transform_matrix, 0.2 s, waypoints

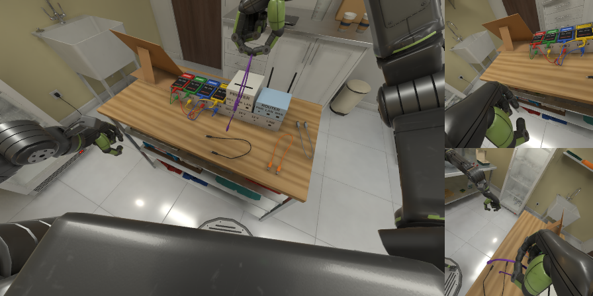R 446 -11 438, -18 5 -98, 25 97 0, 0, tips 18 38 107, 20 51 108, 7 45 64, -10 43 56, -22 42 51. L 325 371 195, 10 -23 -97, -90 -43 0, 9, tips 18 -30 106, 18 -64 108, 7 -43 74, -10 -40 66, -22 -39 60. Base. Head 7 57. Camera 92 9 602, 54 7 -84, 12 -99 0
right matrix: -0.952 0.249 -0.181 0.446 0.244 0.969 0.050 -0.011 0.187 0.003 -0.982 0.438; gripper: 0.000; thumb: 0.018 0.038 0.107; index: 0.020 0.051 0.108; middle: 0.007 0.045 0.064; ring: -0.010 0.043 0.056; little: -0.022 0.042 0.051
left matrix: 0.413 -0.905 0.104 0.325 -0.875 -0.426 -0.229 0.371 0.251 0.003 -0.968 0.195; gripper: 0.009; thumb: 0.018 -0.030 0.106; index: 0.018 -0.064 0.108; middle: 0.007 -0.043 0.074; ring: -0.010 -0.040 0.066; little: -0.022 -0.039 0.060
base: 0.000 0.000 0.000
head: 0.122 0.991

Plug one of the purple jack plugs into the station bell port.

right matrix: -0.952 0.248 -0.181 0.446 0.244 0.969 0.049 -0.011 0.187 0.002 -0.982 0.438; thumb: 0.018 0.043 0.104; index: 0.020 0.047 0.106; middle: 0.007 0.045 0.063; ring: -0.011 0.043 0.055; little: -0.021 0.041 0.052
left matrix: 0.414 -0.904 0.104 0.325 -0.875 -0.426 -0.231 0.371 0.253 0.004 -0.967 0.195; thumb: 0.018 -0.029 0.106; index: 0.018 -0.065 0.108; ring: -0.010 -0.040 0.067; little: -0.021 -0.039 0.060
base: -0.001 -0.055 0.005
